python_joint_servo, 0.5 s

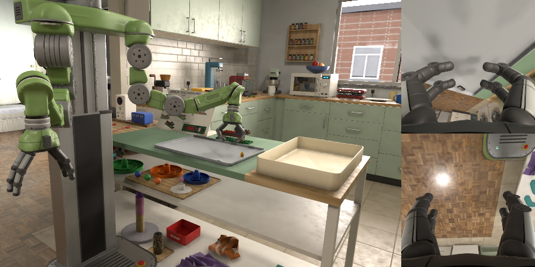R joints 36 -37 84 70 108 162 -18, 353 -394 97, 0 0 -100, 0 100 0, 126, tips 18 -74 147, 18 74 147, -18 74 147, -18 -74 147. L joints 46 -2 62 50 126 156 -83, 418 467 64, 7 -23 -97, 91 42 -3, 47, tips 18 32 130, 18 -32 130, -18 -31 131, -18 31 130. Torso joints 674. Base. Camera 1162 -743 407, -59 78 -21, 79 61 3
right.servo_j([0.627, -0.639, 1.472, 1.219, 1.878, 2.827, -0.319])
right.gripper.move(0.126)
right.move_thumb(0.018, -0.074, 0.147)
right.move_index(0.018, 0.074, 0.147)
right.move_middle(-0.018, 0.074, 0.147)
right.move_ring(-0.018, -0.074, 0.147)
left.servo_j([0.798, -0.037, 1.078, 0.879, 2.206, 2.730, -1.441])
left.gripper.move(0.047)
left.move_thumb(0.018, 0.032, 0.130)
left.move_index(0.018, -0.032, 0.130)
left.move_middle(-0.018, -0.031, 0.131)
left.move_ring(-0.018, 0.031, 0.130)
torso.move(0.674)
base.move(0.000, 0.000, 0.000)

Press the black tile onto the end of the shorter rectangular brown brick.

right.servo_j([0.628, -0.638, 1.471, 1.218, 1.878, 2.827, -0.320])
left.servo_j([0.541, -0.183, 1.198, 0.848, 2.220, 2.735, -1.669])
left.move_middle(-0.018, -0.031, 0.130)
